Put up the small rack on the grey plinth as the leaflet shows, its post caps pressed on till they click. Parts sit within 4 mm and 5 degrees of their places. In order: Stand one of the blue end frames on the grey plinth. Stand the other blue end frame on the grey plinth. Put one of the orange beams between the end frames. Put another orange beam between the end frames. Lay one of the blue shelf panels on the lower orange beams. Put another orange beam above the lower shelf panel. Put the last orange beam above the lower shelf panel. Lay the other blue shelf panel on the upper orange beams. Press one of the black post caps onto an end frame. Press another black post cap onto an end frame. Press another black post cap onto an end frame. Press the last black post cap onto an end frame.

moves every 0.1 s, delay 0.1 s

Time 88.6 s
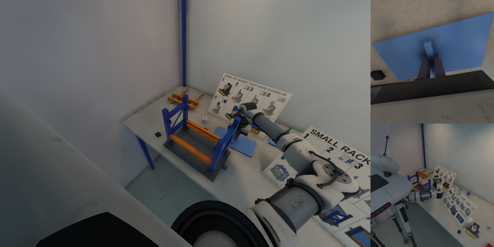C546 R573658369500600500583500445011e590589280 E532546

R500484500
R499468501501499499500
R497453504504497498500
R494447507508495497500
R491441510511492496500
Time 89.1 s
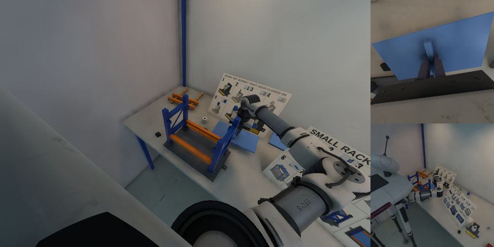C546 R572641371502600506585501448011e591580278 E532546

R488438513514490494500
R485437513515490493500e501475492
R483437512515490492500
R481437510515490492500
R478437508515490492500
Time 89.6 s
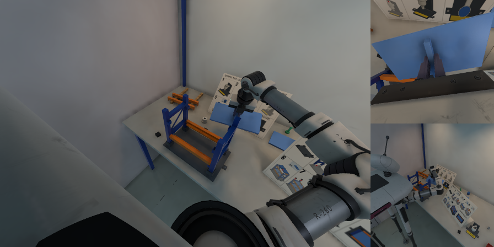C546 R564608377511594533594501465011e592566274 E532546

R473439504515491491500
R469442499515492491500
R463448493514493491500
R458455486513495492500
R452469477510497495500
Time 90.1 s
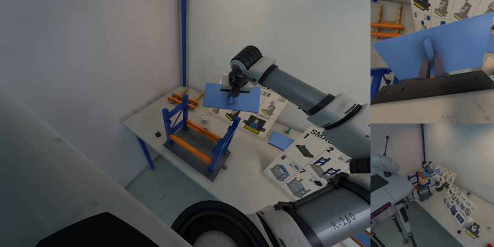C546 R546579375519580557597494477011e589552270 E532546

R448481470507499498500e494484500
R447490466505502500500e493491510
R448494465502505502500e491496522
R453496467496512506500e483488531
R460499471490520510500
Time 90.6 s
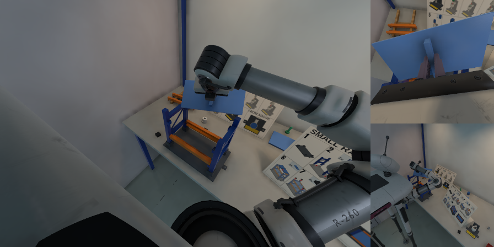C546 R520573357522576561595497470011e584546277 E532546

R474504480487524511500
R487509489486523510500
R496516494489518507500
R498520497493511504500
R499515498497505501500
